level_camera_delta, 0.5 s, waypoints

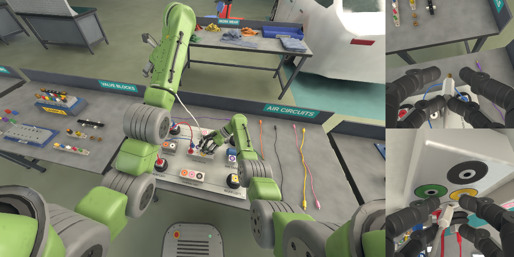R 61 725 429, -70 68 -22, 22 -9 -97, 19, tips 18 -18 147, 18 18 147, -18 18 147, -18 -18 147. L -170 328 555, -52 82 25, 43 0 90, 19, tips 18 17 147, 18 -18 147, -18 -12 147, -18 5 144. Base. Camera 812, 0 78 63, 100 0 0

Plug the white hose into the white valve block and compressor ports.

R501499501504500499515t500491500i500507500m500507500r500491499 L498496490500500500501t500500499i500500500m500514494r500484492 B500500500
